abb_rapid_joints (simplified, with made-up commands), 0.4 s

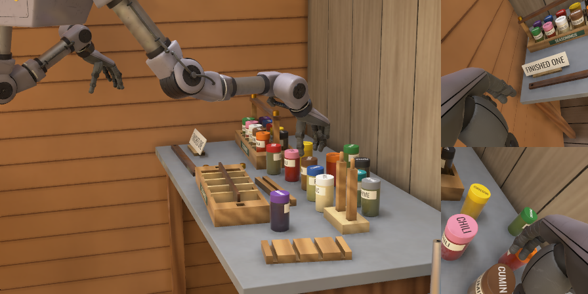R joints 25 16 62 22 -51 -11, 604 -413 123, 0 0 -100, 100 2 0, 61, tips 15 9 124, 24 85 125, 5 85 125, -11 40 66, -27 38 59. L joints -13 12 135 8 -85 8, 385 300 266, 0 0 -100, -100 0 0, 96, tips 15 12 123, 26 -105 124, 5 -106 125, -16 -106 122, -40 -102 103. Torso joints 654. Base. Camera -840 -1558 588, 67 70 -24, 72 -69 -3
T_ROB_R: MoveAbsJ [24.7,16.4,61.6,21.6,-50.7,-11.1], v10, fine, tool0;
T_ROB_R: g_MoveTo 61.4;
T_ROB_R: Set_thumb [14.5,8.7,124.1];
T_ROB_R: Set_index [23.9,84.7,125.0];
T_ROB_R: Set_middle [5.0,85.5,125.0];
T_ROB_R: Set_ring [-11.3,39.9,65.7];
T_ROB_R: Set_little [-27.0,37.6,59.3];
T_ROB_L: MoveAbsJ [-12.5,11.8,134.7,7.6,-84.6,8.3], v10, fine, tool0;
T_ROB_L: g_MoveTo 96.0;
T_ROB_L: Set_thumb [15.0,12.0,123.1];
T_ROB_L: Set_index [25.9,-105.4,124.4];
T_ROB_L: Set_middle [5.0,-106.2,125.3];
T_ROB_L: Set_ring [-16.1,-106.3,121.7];
T_ROB_L: Set_little [-39.7,-102.0,103.2];
Set_torso [654.0];
Set_base [0.0,0.0,0.0];

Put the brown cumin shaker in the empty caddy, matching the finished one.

T_ROB_R: MoveAbsJ [25.5,15.8,57.5,21.8,-47.6,-12.3], v50, fine, tool0;
T_ROB_R: g_MoveTo 49.8;
T_ROB_R: Set_thumb [14.5,15.2,124.1];
T_ROB_R: Set_index [22.9,78.7,125.0];
T_ROB_R: Set_middle [5.0,80.2,125.0];
T_ROB_R: Set_ring [-11.4,40.2,65.3];
T_ROB_R: Set_little [-27.3,37.7,59.1];
T_ROB_L: Set_thumb [15.0,11.9,123.1];
